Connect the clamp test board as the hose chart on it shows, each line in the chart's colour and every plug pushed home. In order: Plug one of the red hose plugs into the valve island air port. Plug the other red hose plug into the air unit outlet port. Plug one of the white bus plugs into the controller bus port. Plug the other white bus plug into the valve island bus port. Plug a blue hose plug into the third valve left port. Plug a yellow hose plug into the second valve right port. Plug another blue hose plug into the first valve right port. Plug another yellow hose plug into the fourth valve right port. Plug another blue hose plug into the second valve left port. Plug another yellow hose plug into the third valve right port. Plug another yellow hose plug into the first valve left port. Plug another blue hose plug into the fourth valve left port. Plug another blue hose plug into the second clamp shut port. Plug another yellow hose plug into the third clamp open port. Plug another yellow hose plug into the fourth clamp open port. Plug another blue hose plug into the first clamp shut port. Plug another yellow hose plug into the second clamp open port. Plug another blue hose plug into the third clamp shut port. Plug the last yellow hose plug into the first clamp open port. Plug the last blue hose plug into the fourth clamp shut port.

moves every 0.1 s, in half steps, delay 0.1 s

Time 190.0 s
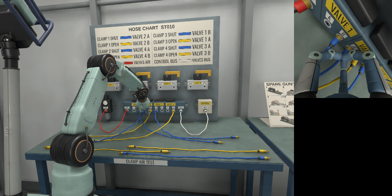C511 R491592590504575567598483512001t500490633i505501628m493506634e449508482

hold
hold
hold
hold
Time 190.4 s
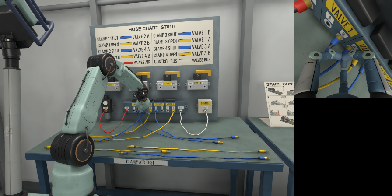C511 R491592590504575566598484512001t500490633i506502629m494507635e448507482

hold
R499502502
R498502496
R498502492
R499500490
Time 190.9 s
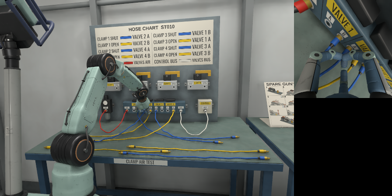C511 R490592590504575566598483512001t500491633i506502629m494507635e448507481

hold
hold
Rm515486485
hold
